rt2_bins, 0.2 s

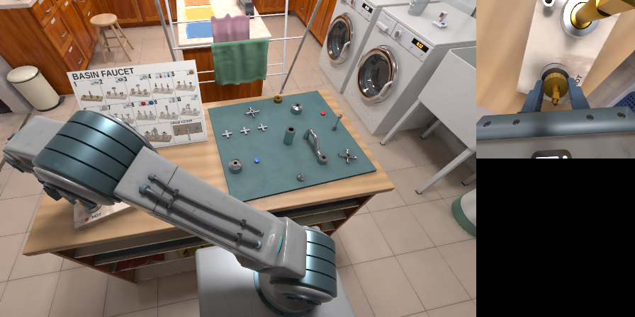R 373 528 73, -1 1 -100, -77 -64 0, 38. Base. Camera -4 136 682, 58 -11 -80, -19 -98 0

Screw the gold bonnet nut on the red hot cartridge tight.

0 128 128 128 127 128 103 191 128 128 128
